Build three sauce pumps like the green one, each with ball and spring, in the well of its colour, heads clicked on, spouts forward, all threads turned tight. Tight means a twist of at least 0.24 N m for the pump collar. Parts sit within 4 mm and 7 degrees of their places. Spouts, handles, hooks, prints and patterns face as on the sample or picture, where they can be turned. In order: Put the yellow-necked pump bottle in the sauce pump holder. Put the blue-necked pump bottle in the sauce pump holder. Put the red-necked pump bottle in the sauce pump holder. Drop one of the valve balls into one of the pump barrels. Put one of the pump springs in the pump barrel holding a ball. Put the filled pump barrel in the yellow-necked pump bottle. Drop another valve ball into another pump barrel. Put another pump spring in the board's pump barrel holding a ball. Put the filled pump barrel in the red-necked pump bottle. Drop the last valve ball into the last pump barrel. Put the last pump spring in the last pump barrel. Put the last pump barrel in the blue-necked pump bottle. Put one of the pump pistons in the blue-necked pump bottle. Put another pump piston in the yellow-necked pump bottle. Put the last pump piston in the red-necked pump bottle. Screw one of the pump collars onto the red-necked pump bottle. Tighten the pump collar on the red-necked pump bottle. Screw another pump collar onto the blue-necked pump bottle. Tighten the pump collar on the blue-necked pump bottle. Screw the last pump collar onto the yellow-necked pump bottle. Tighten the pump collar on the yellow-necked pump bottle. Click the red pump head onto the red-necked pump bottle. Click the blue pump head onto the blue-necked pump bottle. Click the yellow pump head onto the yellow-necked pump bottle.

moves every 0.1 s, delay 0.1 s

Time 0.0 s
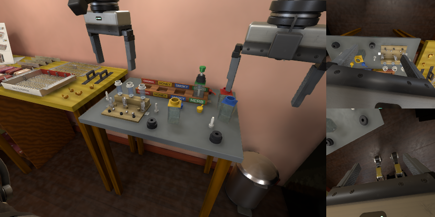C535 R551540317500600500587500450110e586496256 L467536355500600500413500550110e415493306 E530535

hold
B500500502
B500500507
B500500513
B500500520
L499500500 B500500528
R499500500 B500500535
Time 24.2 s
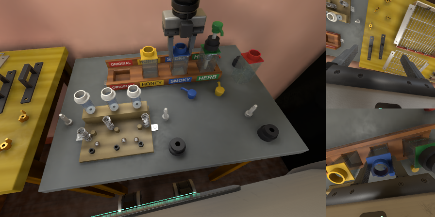C556 R515580357500600500599500515052e573513317 L391529305500600500402500480110e385486234 E489556

hold
R500500500500500500511
hold
hold
hold
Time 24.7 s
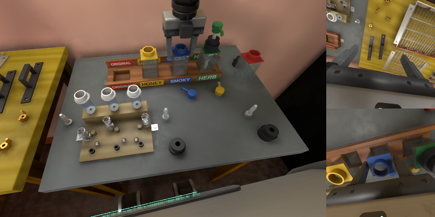C556 R515580358500600500599500515063e573514317 L391529305500600500402500480110e385486234 E489556

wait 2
R500489499
R500477499
R501462500e500482496
R503453499e501477494
R509452492e510477490
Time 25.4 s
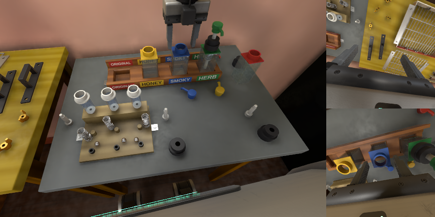C556 R515565357500600501599500515063e574507315 L391529305500600500402500480110e385486234 E489556

R519458484500499500500e521481487
R531468478e532487483
R539477475499498500500e540493479
R546487477499498500500e543500477
R550495482499498500500e543506476
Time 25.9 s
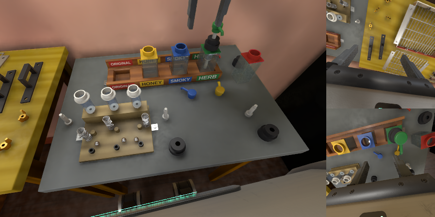C556 R532549346500600501599500517063e591501305 L391529305500600500402500480110e385486234 E489556

R553504490499498500500e540512476
R552510497500497500500e535516477
R551515505e528516480
R549520511499498499500
R544525515499498499500
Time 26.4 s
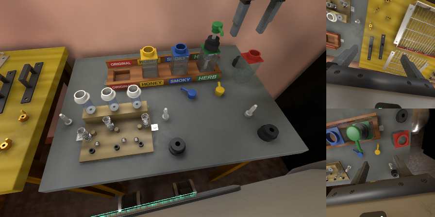C556 R559555346500600500598500521063e609509294 L391529305500600500402500480110e385486234 E489556

R539528517
R529529515500499500500
R519527512
R510521507
R504513503
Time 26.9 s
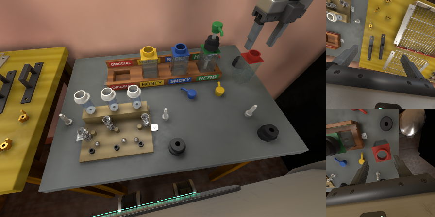C556 R573569353500600499597501523063e612515292 L391529305500600500402500480110e385486234 E489556

R501506501
hold
hold
hold
R500509500
R500518501
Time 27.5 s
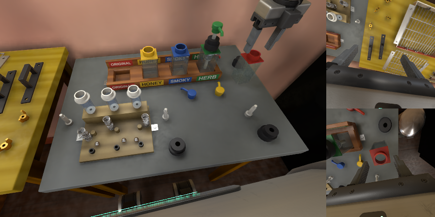C556 R574572353500600500597500523063e612516292 L391529305500600500402500480110e385486234 E489556

R500524501e500502500
R500523500
R499517500
R500512500
R500506500
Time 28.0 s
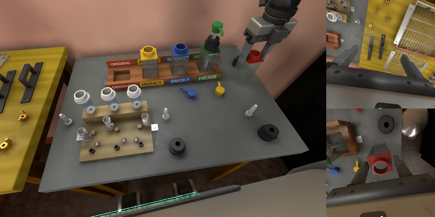C556 R573582353500600500597500523063e612518293 L391529305500600500402500480110e385486234 E489556

hold
hold
hold
R500500500501500500496
hold
R500499500500500500496
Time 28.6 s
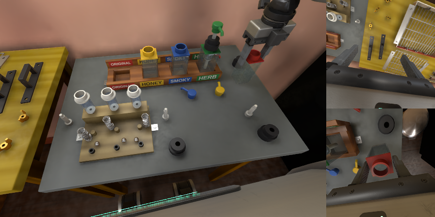C556 R574583353500600500597500523059e612518293 L391529305500600500402500480110e385486234 E489556

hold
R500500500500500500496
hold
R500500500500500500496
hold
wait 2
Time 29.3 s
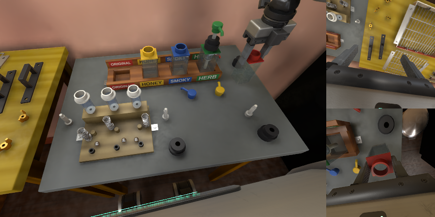C556 R574583353500600500597500523052e612518293 L391529305500600500402500480110e385486234 E489556

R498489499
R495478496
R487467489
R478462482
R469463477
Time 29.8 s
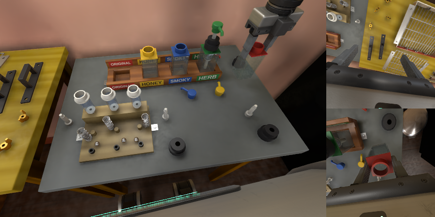C556 R570572350500600500597500523052e612516292 L391529305500600500402500480110e385486234 E489556

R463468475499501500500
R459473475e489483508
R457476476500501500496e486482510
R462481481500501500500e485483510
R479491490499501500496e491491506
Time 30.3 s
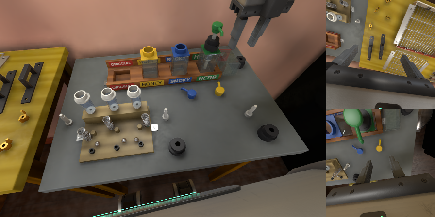C556 R549557337500600501598499521044e608509295 L391529305500600500402500480110e385486234 E489556

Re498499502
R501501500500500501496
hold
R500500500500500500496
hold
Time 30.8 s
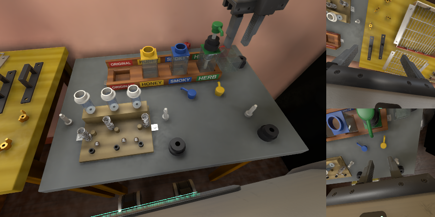C556 R546556336500600500598500521032e606507296 L391529305500600500402500480110e385486234 E489556

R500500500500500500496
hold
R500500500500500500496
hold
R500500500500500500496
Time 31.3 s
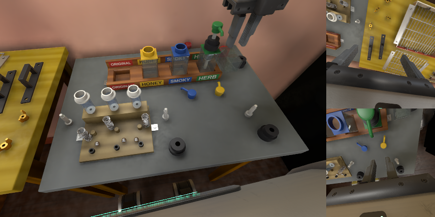C556 R546556336500600500598500520024e606507296 L391529305500600500402500480110e385486234 E489556

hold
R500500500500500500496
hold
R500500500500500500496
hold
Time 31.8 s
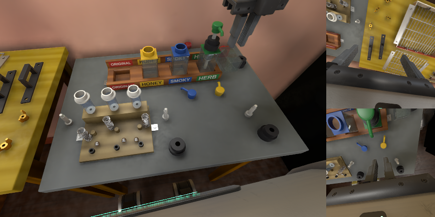C556 R546556336500600500598500520012e606507296 L391529305500600500402500480110e385486234 E489556

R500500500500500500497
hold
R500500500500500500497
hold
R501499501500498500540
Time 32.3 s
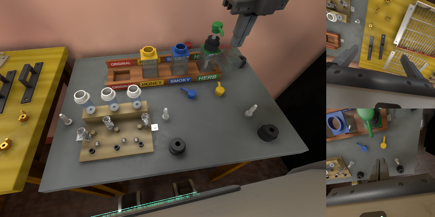C556 R546556336500600500598500520001e606507296 L391529305500600500402500480110e385486234 E489556

R506497503500490500540
R511496507499481500540
R517500511499469500526
R521504515499460499500
R522507517499456499500e503506499
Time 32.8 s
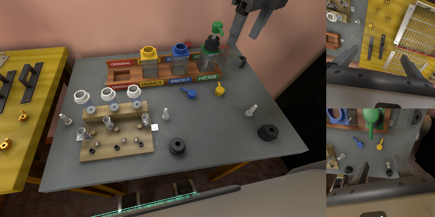C556 R553555340501600499580500560064e608509295 L391529305500600500402500480110e385486234 E489556

R521509518499454498500e501503500
R519511519499453498500
R516512520499454498500
R514512521500454499500
R512513522501453499500
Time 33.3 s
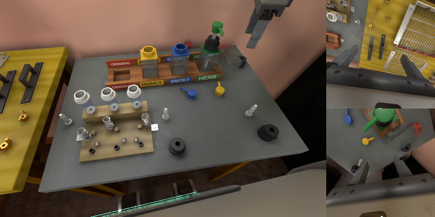C556 R562560349504600499517500599064e608511296 L391529305500600500402500480110e385486234 E489556

R510514523501453498500e495503506
R508514524501454498500e493503508
R506515525501454498500e492505509
R504517526501454499500e491505509
R501518527501454499500
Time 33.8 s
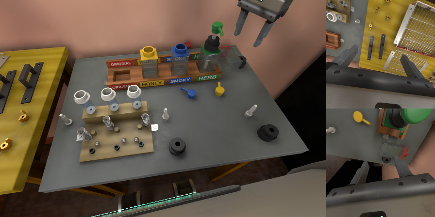C556 R566568362505600504437500577064e605514300 L391529305500600500402500480110e385486234 E489556

R499518527502454499500
R497520527502454499500
R496522527502456500500
R495523524502462500500
R495521518502471500500e487507510
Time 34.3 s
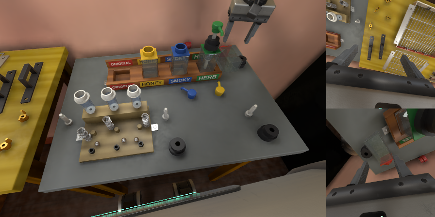C556 R565579377500600509400500507064e598519307 L391529305500600500402500480110e385486234 E489556

R497517511501482500500e491504506
R498511505501491500500e496504503
R499506502
R500502500
hold
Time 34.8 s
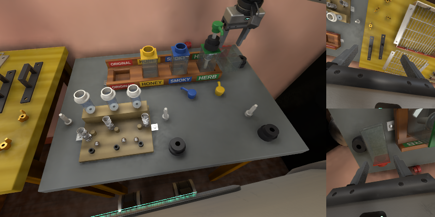C556 R564585381498599511401500483064e594522310 L391529305500600500402500480110e385486234 E489556

hold
R500508501
R501516502
R501522501
R500522501
